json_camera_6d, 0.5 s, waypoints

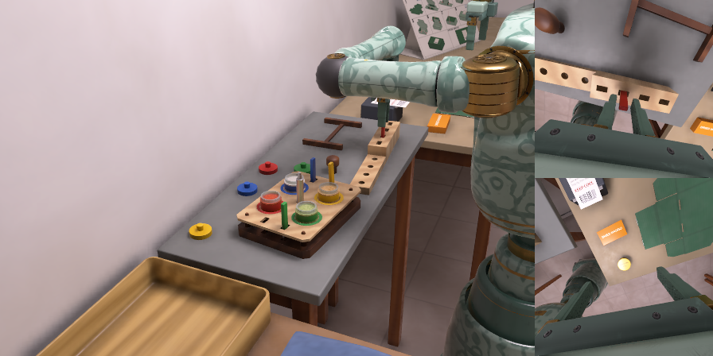R 626 -412 1713, 6 88 48, 57 -42 71, 110. L 314 -157 1549, 5 88 47, 39 -45 80, 26. Base. Camera 705, -5 -88 -47
{"right": {"position": [0.626, -0.412, 1.713], "rotation": [-0.821, -0.230, 0.523, 0.568, -0.420, 0.708], "gripper": 0.110}, "left": {"position": [0.314, -0.157, 1.549], "rotation": [-0.920, -0.142, 0.364, 0.387, -0.455, 0.802], "gripper": 0.026}, "base": [0.000, 0.000, 0.000]}

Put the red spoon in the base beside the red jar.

{"right": {"position": [0.625, -0.411, 1.713], "rotation": [-0.822, -0.231, 0.520, 0.566, -0.422, 0.708], "gripper": 0.110}, "left": {"position": [0.313, -0.156, 1.549], "rotation": [-0.917, -0.149, 0.370, 0.396, -0.452, 0.799], "gripper": 0.007}, "base": [0.000, 0.000, -0.001]}
